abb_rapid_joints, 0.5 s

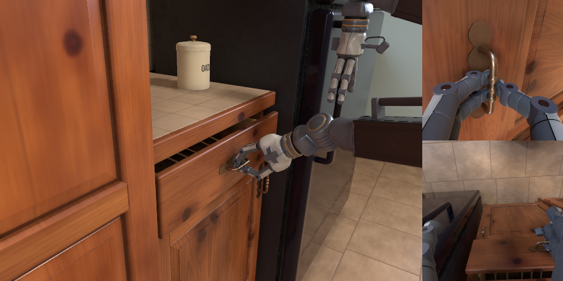R joints 14 105 159 0 -105 -104, 596 -305 237, 0 0 -100, 0 100 0, 126, tips 0 -75 146, 12 74 147, -12 74 147. L joints -28 76 201 -46 -33 59, 782 -116 45, 82 0 -57, -57 -1 -82, 0, tips 0 5 143, 12 -2 145, -12 -2 145. Torso joints 554. Camera 408 579 426, 52 -77 -37, -82 -57 2
T_ROB_R: MoveAbsJ [13.9,104.5,159.2,0.0,-104.5,-103.9], vmax, fine, tool0;
T_ROB_R: g_MoveTo 126.1;
T_ROB_R: Set_thumb [0.0,-74.9,145.6];
T_ROB_R: Set_index [11.5,73.6,146.7];
T_ROB_R: Set_middle [-11.5,73.6,146.7];
T_ROB_L: MoveAbsJ [-28.4,75.9,200.8,-46.3,-33.1,58.9], vmax, fine, tool0;
T_ROB_L: g_MoveTo 0.0;
T_ROB_L: Set_thumb [0.0,4.9,143.0];
T_ROB_L: Set_index [11.5,-2.5,144.8];
T_ROB_L: Set_middle [-11.5,-2.3,144.6];
Set_torso [553.6];

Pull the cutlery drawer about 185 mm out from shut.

T_ROB_R: MoveAbsJ [13.9,104.5,159.3,0.0,-104.5,-103.9], vmax, fine, tool0;
T_ROB_L: MoveAbsJ [-33.4,74.2,122.2,-51.8,-35.5,67.0], vmax, fine, tool0;
T_ROB_L: Set_thumb [0.0,-17.0,129.3];
T_ROB_L: Set_index [11.5,13.8,136.4];
T_ROB_L: Set_middle [-11.5,12.3,135.7];
